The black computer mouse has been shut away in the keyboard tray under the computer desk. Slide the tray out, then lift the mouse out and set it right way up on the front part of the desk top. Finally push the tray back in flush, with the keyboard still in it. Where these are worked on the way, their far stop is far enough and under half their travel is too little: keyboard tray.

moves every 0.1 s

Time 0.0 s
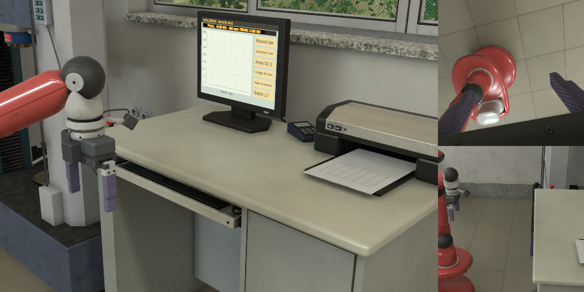C519 R440607481500600500572500431110e367594493

R500500500500500500460
R502502503500500498460
R506506507500499496460
R511511514499498492462
R517517522498497487500
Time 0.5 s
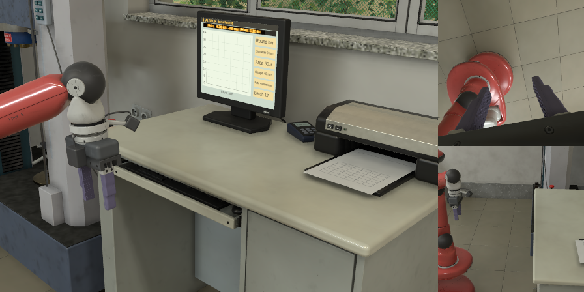C519 R444611486509600499573492432054e364594494

R520521528498496483500
R522522530499496482500
R523522530499495482500
R523521530499494482500
R522520529499493482500
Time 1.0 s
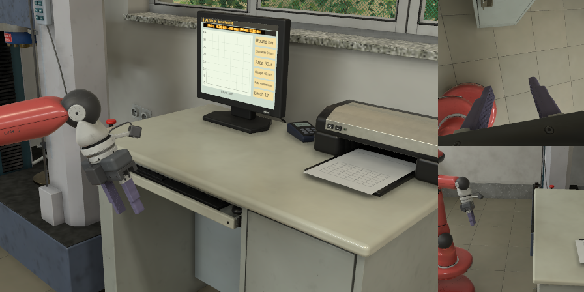C519 R456623503541591499572466440052e350595495

R521520529500492483500
R521520528500492483500
R521519528500491483500e488503502
R520518528500490484500
R519518527500490484500
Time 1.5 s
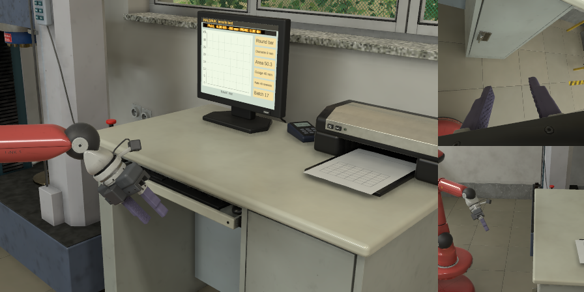C519 R467634518566574508568445452052e344597495

R518517526500489485500
R517516525500488485500
R517516525500488486500
R516515525500488486500
R515514524500487486500
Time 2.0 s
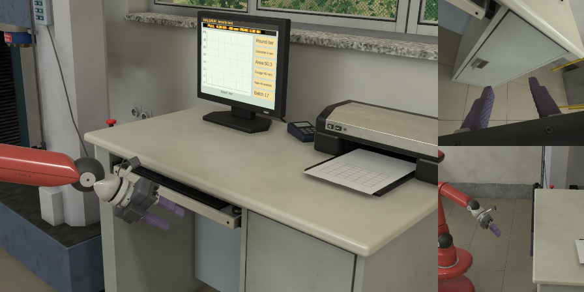C519 R476643533580555524559427466052e347596493

R514514523499486487500
R512512520499488489500
R509509516500490492500
R507507512500491493500
R506507511500492493500
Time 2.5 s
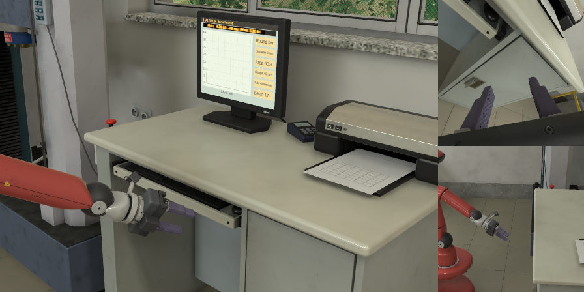C519 R482649542582540540551417478052e358595484

R506507513500491493500
R507507513500491493500
R507508514499490493500
R508510516499488491500e523500506
R509511519500487490500e522498523
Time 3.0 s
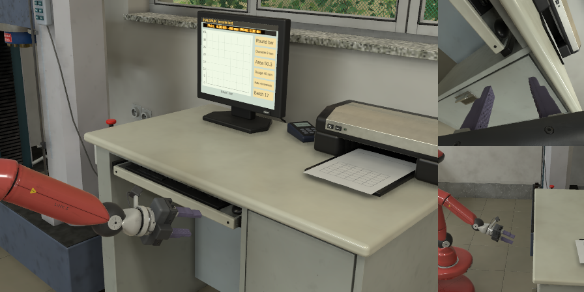C519 R486653550578529555541409489052e371595480

R508512520499486489500
R508510521499485488500
R508510521499485488500
R508512522500486489500
R510513521500487488500
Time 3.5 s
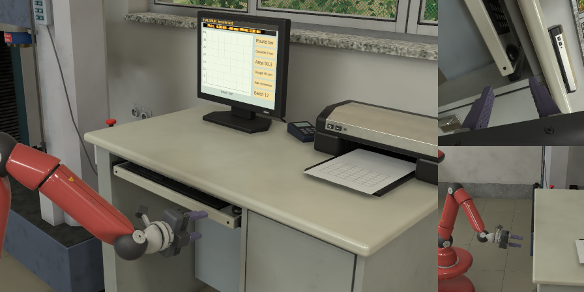C519 R491660563565514575522403499052e381598518

R511513522500487487500
R511513524501487487500
R511512524502488488500
R509510519502491491500
R506506513501495494500
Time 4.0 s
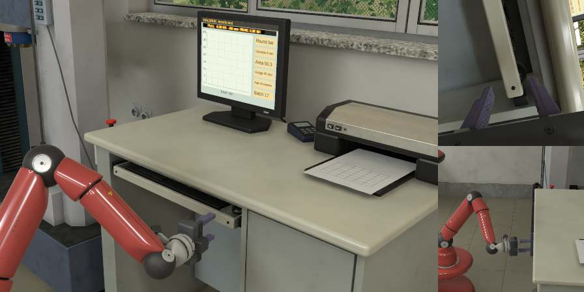C519 R496667575550501587502400501052e399612539

R503502506
hold
hold
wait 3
R499498499
hold
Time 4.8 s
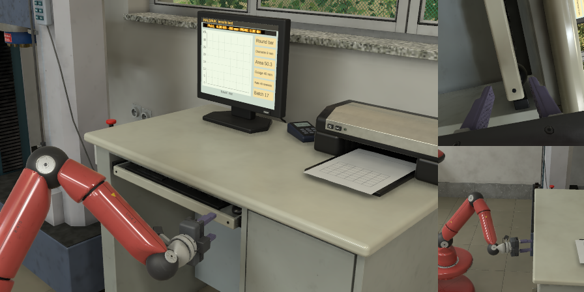C519 R497667576549501587501400500052e401614541

hold
hold
R503499505
R506499511
R508500516
R510500519
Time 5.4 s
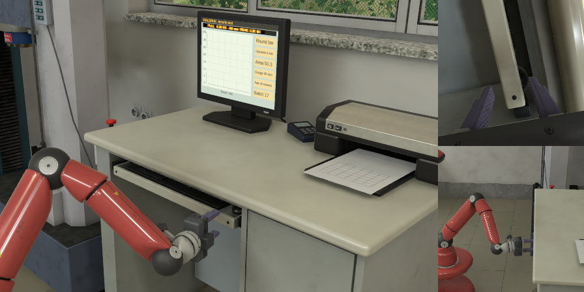C519 R500667581549501587501400501052e401615542

R510500518
R509499516
R507499513
R506499510
R503499505e502506506
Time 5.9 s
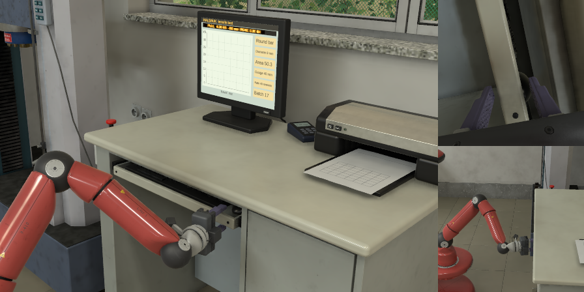C519 R504667589549501587501400500052e403618546

hold
R500499499500499499500
R500499499500499499460
R500499499500500500460
R499499499501500500460
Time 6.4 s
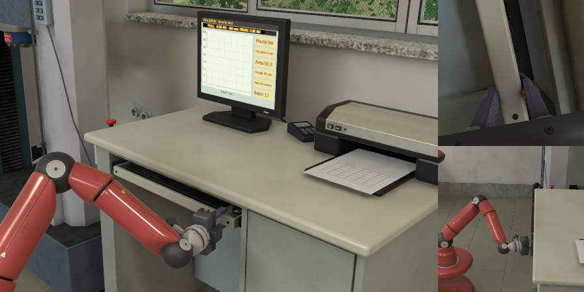C519 R504668589548501587500400501033e403619547

R500499499501500500465
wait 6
R500497498
hold
hold
R496497494
R490497489
R482497480
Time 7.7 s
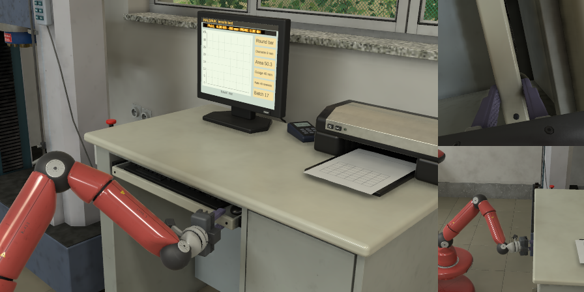C519 R502667588548500588500400500033e402618546

R475497473
R470497468
R469498466500500500500e486484484
R468498466e486485483
R469498466e487484480
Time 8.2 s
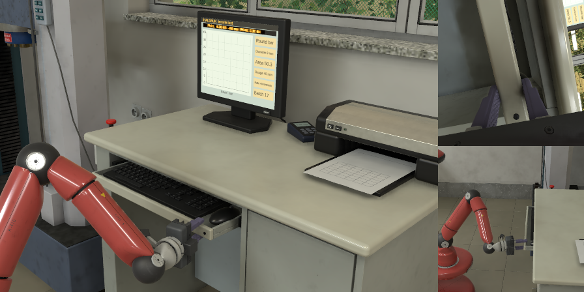C519 R487667572549500587500400500033e395609537

R470498468e488485479
R473498471e490487480
R480498478e492491485
R488498486500500500526
R494498493
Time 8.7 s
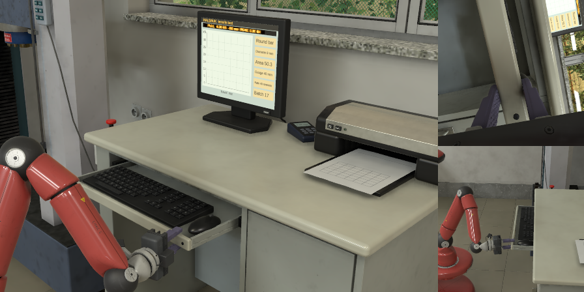C519 R475667559549500587500400500034e390604528

hold
hold
hold
hold
hold
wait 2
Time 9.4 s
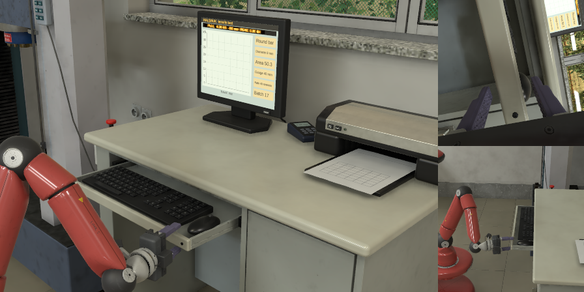C519 R474667558549500587500400500059e390603527

R500501500
hold
hold
hold
R494499493
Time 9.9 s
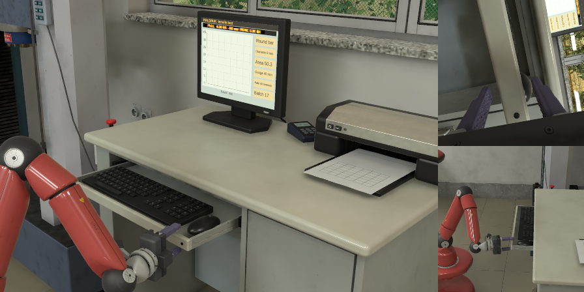C519 R474668558548500587500400500059e390604527

R489498488
R486496485501501502500
R487494485501503504500
R492489489502505507500
R498486494502507511500
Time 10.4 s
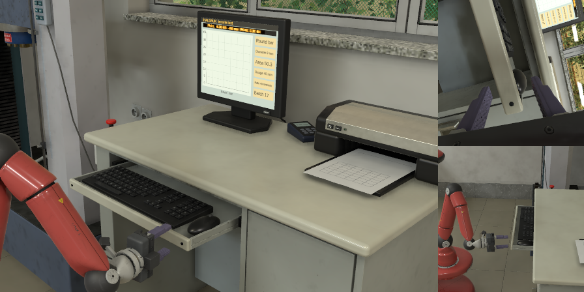C519 R468664552554502584508400498059e383598513

R502487497503509513500
R502488497503509512500e484496415
R503488498502509513500e487504427
R503486498503509514500
R503487499503510514500
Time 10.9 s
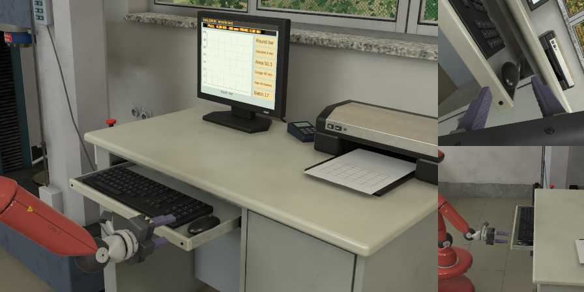C519 R470657551566512574532406488059e373596475

R504488500503510515500
R505490501504510515500
R505491502504510515500
R505492502504510515500
R507492502504510515500
